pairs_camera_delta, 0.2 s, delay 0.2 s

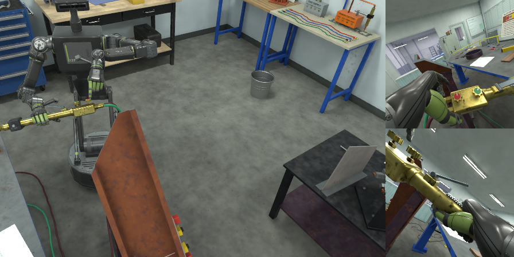R -751 -1 1625, 39 91 -15, 29 -27 -92, 0, tips 76 58 100, 20 33 82, 6 28 75, -8 25 73, -19 26 74. L -540 -180 1649, -22 96 20, -32 -26 91, 56, tips 15 2 124, 15 -95 126, 7 -43 74, -10 -40 66, -21 -39 60. Base. Camera 2141, 6 -76 -65

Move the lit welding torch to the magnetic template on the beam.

R: position x=+0 y=-4 z=-1 rotation rx=+2.0 ry=+1.2 rz=-1.3 thumb thumb_x=-8 thumb_y=+22 thumb_z=-11 index index_x=+0 index_y=-2 index_z=-2 middle middle_x=+0 middle_y=+1 middle_z=-5 ring ring_x=+0 ring_y=+0 ring_z=-3 little little_x=+3 little_y=+0 little_z=-5 | L: position x=+16 y=-1 z=+2 rotation rx=-1.5 ry=+4.7 rz=+6.6 grip=-1 thumb thumb_x=+0 thumb_y=+0 thumb_z=+0 middle middle_x=+0 middle_y=+0 middle_z=+0 ring ring_x=+0 ring_y=+0 ring_z=+0 little little_x=-1 little_y=+0 little_z=-1
